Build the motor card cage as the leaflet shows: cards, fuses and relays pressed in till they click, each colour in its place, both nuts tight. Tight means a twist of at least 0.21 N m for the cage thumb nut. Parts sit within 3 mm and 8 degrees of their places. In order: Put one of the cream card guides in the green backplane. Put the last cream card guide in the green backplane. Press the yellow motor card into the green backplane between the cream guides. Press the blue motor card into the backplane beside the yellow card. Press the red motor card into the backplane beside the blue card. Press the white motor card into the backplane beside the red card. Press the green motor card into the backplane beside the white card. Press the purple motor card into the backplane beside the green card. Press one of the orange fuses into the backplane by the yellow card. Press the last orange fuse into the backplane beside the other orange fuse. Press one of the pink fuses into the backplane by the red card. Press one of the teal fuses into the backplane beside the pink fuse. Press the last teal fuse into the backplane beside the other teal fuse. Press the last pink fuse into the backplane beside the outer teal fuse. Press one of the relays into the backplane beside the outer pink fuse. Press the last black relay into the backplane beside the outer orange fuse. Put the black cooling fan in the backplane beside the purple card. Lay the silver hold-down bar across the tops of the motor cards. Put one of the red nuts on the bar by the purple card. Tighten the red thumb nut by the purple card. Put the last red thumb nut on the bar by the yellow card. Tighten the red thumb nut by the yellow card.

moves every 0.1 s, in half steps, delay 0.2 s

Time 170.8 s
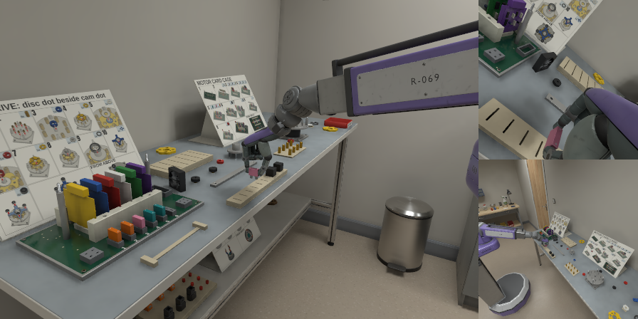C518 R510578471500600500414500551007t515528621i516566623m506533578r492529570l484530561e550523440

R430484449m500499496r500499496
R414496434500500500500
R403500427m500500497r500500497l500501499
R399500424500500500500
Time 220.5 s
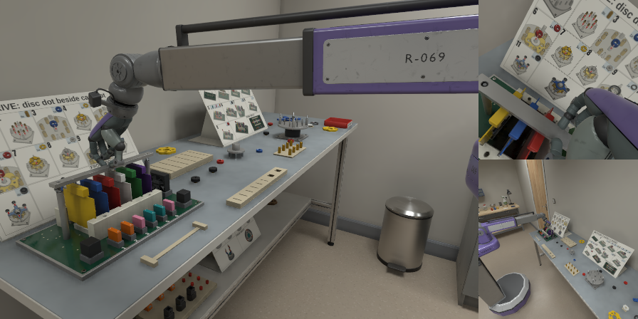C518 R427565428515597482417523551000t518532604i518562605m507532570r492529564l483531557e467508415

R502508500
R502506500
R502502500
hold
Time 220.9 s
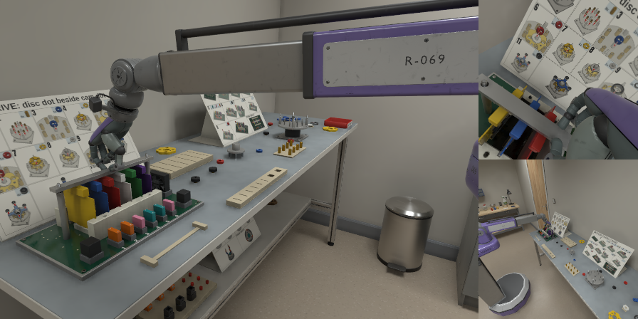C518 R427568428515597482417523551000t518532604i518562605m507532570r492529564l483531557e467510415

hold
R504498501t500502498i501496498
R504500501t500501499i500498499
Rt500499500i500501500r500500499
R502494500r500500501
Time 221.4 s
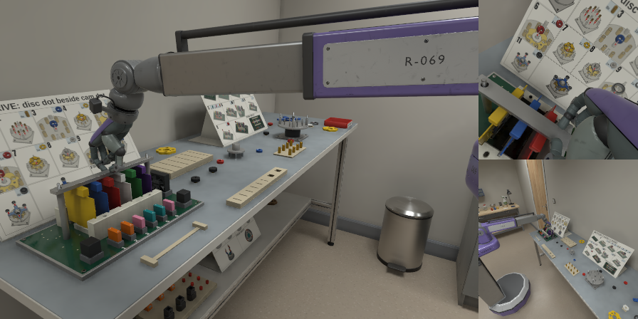C518 R427568428515597482417523551000t518532604i518562605m507532570r492529564l483531557e467511415

R502476500t500499500i500501500r499500500
R504454501t500498500i500501500r500500499
R509438507500504500500t500497500i500503500m500500504r500500503l500500502
R518434518502510502500t499494500i499506500m500502510r500501505l500500508
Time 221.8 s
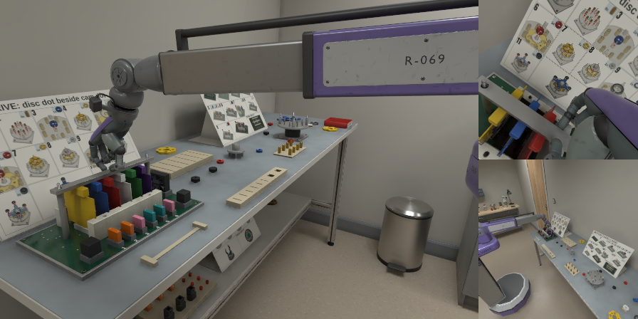C518 R427566428515597482417523551002t518531604i518563605m507532570r492529565l483531557e467509415

R534452537502520502500i499506500m500502511r499501506l500500506
R549478555502532502500m499503510l500501508
R567496573504542501500m500501503r499501503l500501505
R582508587504550501500m500501503r500501503l500501504
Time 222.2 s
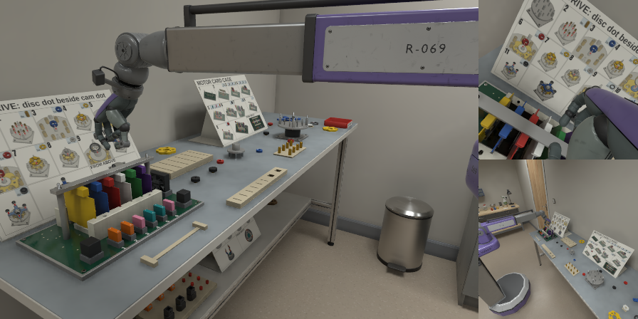C518 R431554432513597482421521558011t517526604i517569605m507534579r492530570l483531562e471499417

R587512594504554501500m500501503r500501503
R588514596506556501500r500501503l500501502
R588514596506556501500m500501503l500501502
R588514596506554499500r500500502l500501502
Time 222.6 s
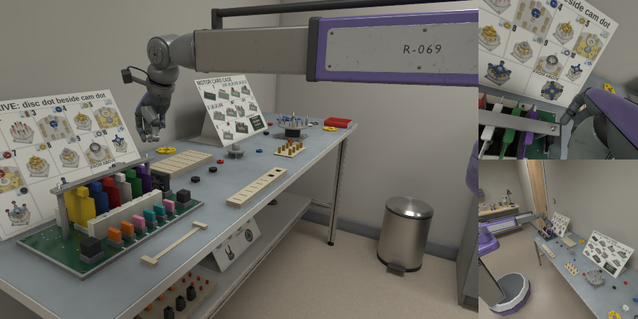C518 R446555450505598480447519583013t517525604i517571605m507535584r492531575l482532567e484500426

R586514596506554497500
R584514596506556497500l500500501
R583512591506554499500l500500502
R578512583506548497500
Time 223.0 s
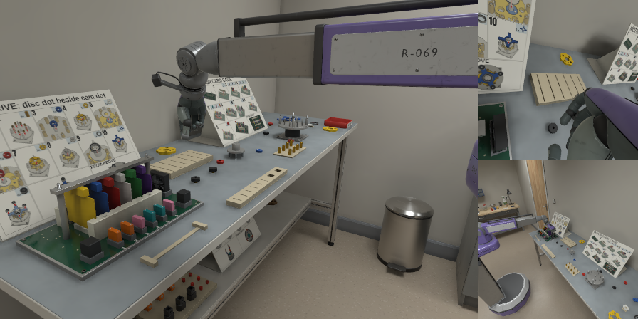C518 R467559474496599484490515598013t517525604i517571605m507536587r492532578l482533569e496504441

R562510568504540497500
R546508550504530497500
R525504525502516498500
hold
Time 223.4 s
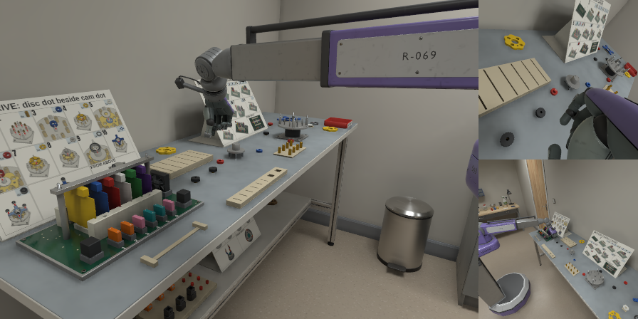C518 R482562491493599489524512596013t517525604i517571605m507536587r492532578l482533570e501507452

hold
hold
hold
hold
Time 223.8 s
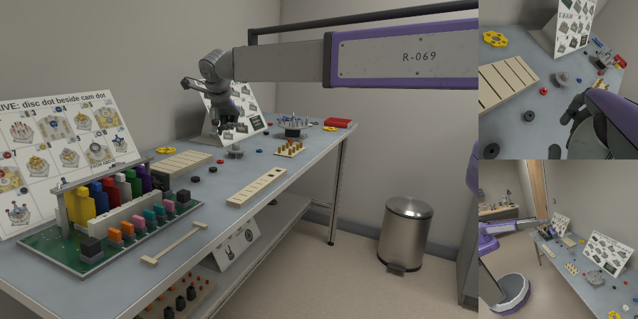C518 R484562493493599490528512595013t517525604i517571605m507536587r492532578l482533570e502507453

R500498498
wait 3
Rt500499501i500501502
Rt501495506i499508509m499506511
Rt501483515i502520514m498524528
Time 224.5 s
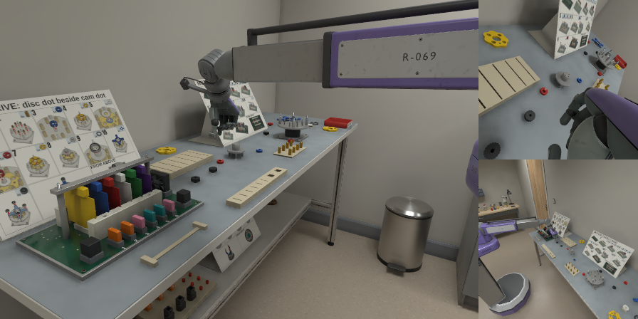C518 R484562492493599490528511595014t517525604i517571606m507536587r492532578l482533570e501507452

Rt498472516i503527511m499545533
Rt498472510i506522504m501553523
Rt500483503i505512500m502544509
Rt501492500i504505499m501527501
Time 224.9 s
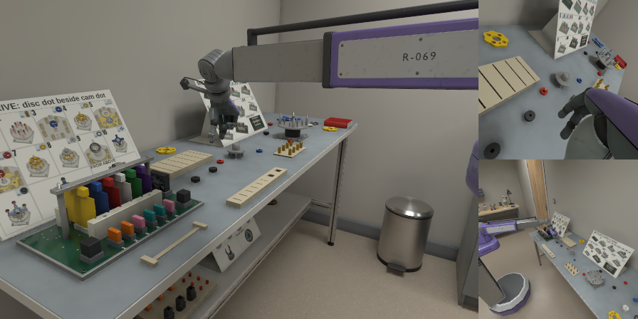C518 R484562492493599490528511595064t517503621i519595620m505569619r492532578l482533570e501507452

hold
Rt498498500
Rt498499500 B501497500
B504490500
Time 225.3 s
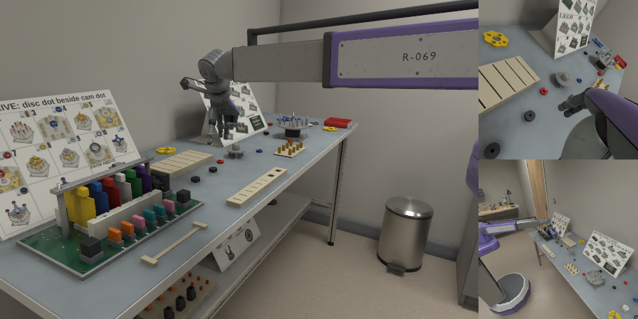C518 R484562492493599490528511595093t517490622i524603619m506605623r492532578l482533570e501507452

B507480500
B511469500
B514460501
B517452501
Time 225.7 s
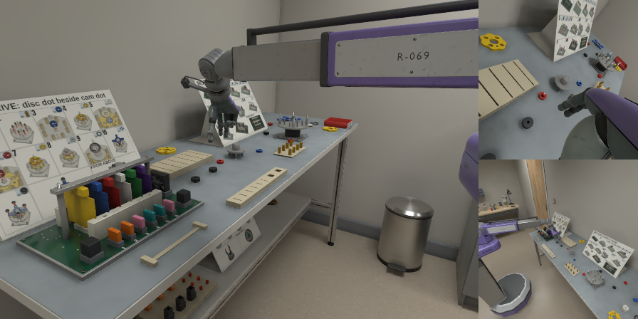C518 R484562501493599490528511595093t515490622i524603619m506605623r492532578l482533570e501507461

B519446500
B520442500
B521439501
B522440501
